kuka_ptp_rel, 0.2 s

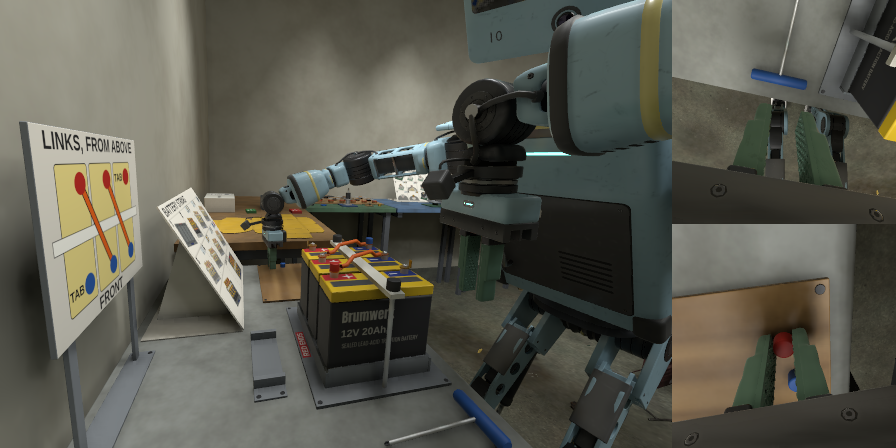R joints 100 67 -96 59 96 -66 -5, 486 -623 13, -1 -1 -100, -6 -100 1, 16. L joints 131 32 -101 116 101 -82 73, 416 106 208, -5 0 -100, -16 -99 1, 22. Torso joints 391. Base. Camera 751 364 352, -44 -88 -19, -90 44 5

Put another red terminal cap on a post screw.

R: PTP_REL {A1 1.48, A2 1.17, A3 0.41, A4 2.71, A5 -1.20, A6 -1.61, A7 1.78}
R: GRIP(0.0)
